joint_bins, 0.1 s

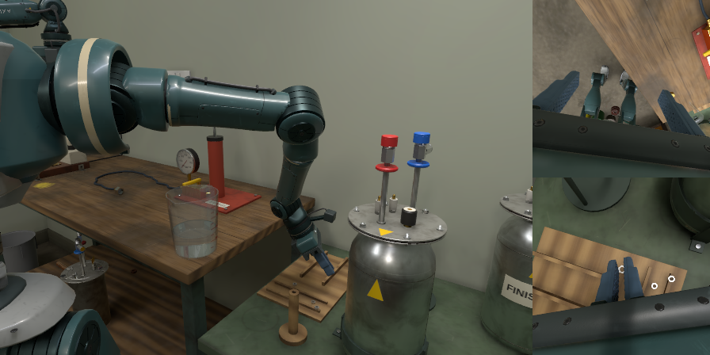R joints 26 86 -79 88 47 -56 -46, 224 -658 742, -14 -54 -83, -97 22 2, 9. L joints 118 12 -97 72 -63 98 -120, 484 27 1175, 0 0 -100, 0 -100 0, 110. Torso joints 415. Base. Camera -553 -408 1231, 95 -11 -29, -11 -99 0

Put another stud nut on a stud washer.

127 138 128 138 122 135 122 1 128 128 128 128 128 128 128 255 128 128 128 128
